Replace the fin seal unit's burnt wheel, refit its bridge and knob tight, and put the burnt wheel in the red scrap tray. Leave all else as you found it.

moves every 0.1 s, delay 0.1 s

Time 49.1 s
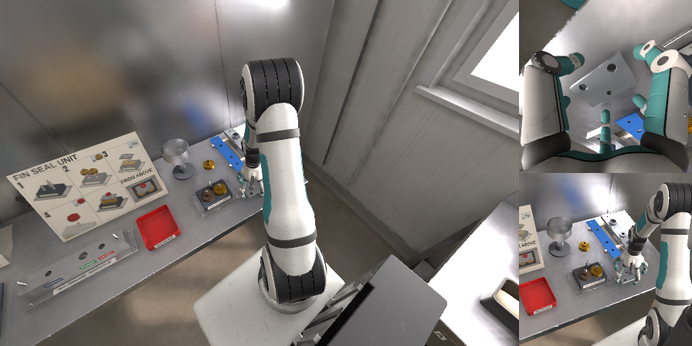C551 R490698394500600500443500582106t500438646i570477646m535549647r465549647l428476647e503551337

R501468499500493500500t500510500i491503500m494491500r506492500l508503500
R499468499500492500500t500512500i488504500m494490500r507490500l511504500
R495468498500491500500t500506500i489504500m494491500r506491500l511504500
R491470496499491500500t500501500i489504500m494491500r506491500l511503500
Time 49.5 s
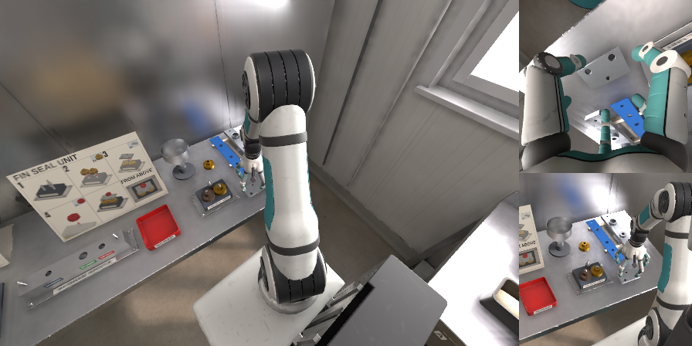C551 R490686394500600500437500577098t500443646i566478646m533546647r467546647l431478647e505545328

R484476493499491500500t500501500i489504500m493491500r507491500l511503500
R478482492500490500500t500505500i489503500m493490500r507490500l511503500
R473489490500490500500t500509500i489503500m493490500r507490500l511504500
R471495489500491500500t500511500i489503500m493490500r507490500l511504500
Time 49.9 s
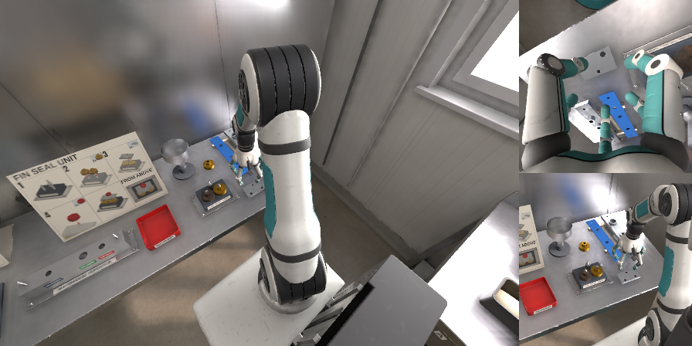C551 R483674392500600500425500567075t500448646i552483646m525534647r475534647l446482647e504541321

R470498489500491501500t500511500i489504500m496495500r503495500l511504500
R471499489500491501500t500511500i489504500m496495500r503495500l512504500
R471499489500491500500t500511500i489504500r502497500l512504500
R471499489500491500500t500507500i489504500l512504500
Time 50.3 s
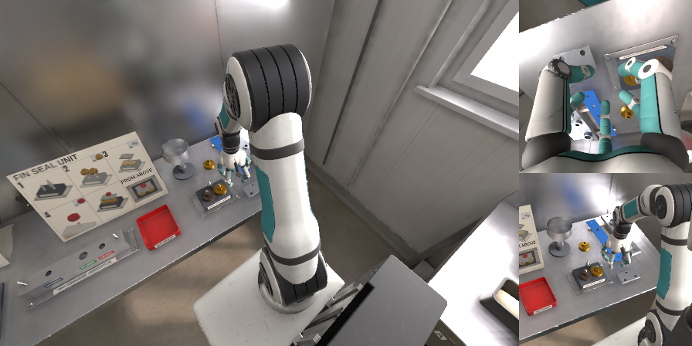C551 R470673387500600500417500556053t500461647i539487647m519526647r481526647l459487647e500540319

R470499489500490501500t500505500i495501500l507502500
R470499489500490501500t500503500i495501500l505502500
R471499489500491501500i498501499m498498499r502498499l503501499
R471500489499491500500t500505498i491503497m495493497r506493497l508503497
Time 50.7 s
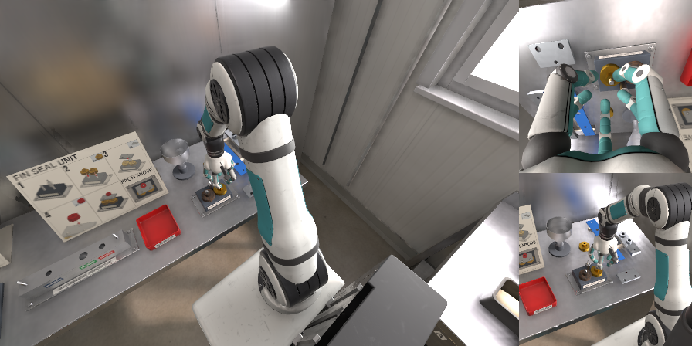C551 R457673382500600500410500543043t500470647i530490647m517523647r483523647l469490647e495541317

R471502490499491500500t500501500i499500500m500499500r501499500l502500500
R473506491500491501500i500500501m502502501r499502501l501500501
R482516493500493501500m503504501r497504501
R491525496500496501500
